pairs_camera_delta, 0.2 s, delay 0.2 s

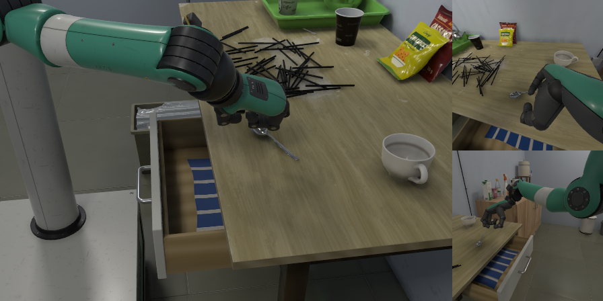R 39 -52 867, -16 39 91, 99 0 17, 12, tips 24 36 133, 26 81 135, 9 54 93. Camera 1255, 0 -83 -56

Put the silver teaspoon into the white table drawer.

position x=+54 y=+8 z=+23 rotation rx=-15.5 ry=-6.0 rz=-15.9 grip=+1 thumb thumb_x=+0 thumb_y=+0 thumb_z=+0 index index_x=+0 index_y=+0 index_z=+0 middle middle_x=+0 middle_y=+0 middle_z=+0
